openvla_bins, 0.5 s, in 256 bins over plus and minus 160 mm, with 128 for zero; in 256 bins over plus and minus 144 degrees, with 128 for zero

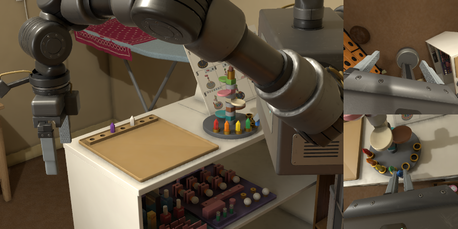R 316 10 2030, -44 53 73, 71 -30 64, 14. L -205 67 1021, 3 91 40, 2 -40 91, 110. Camera 1688, -3 -91 -40

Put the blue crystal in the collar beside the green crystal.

123 124 142 125 129 125 1 128 128 128 128 128 128 255
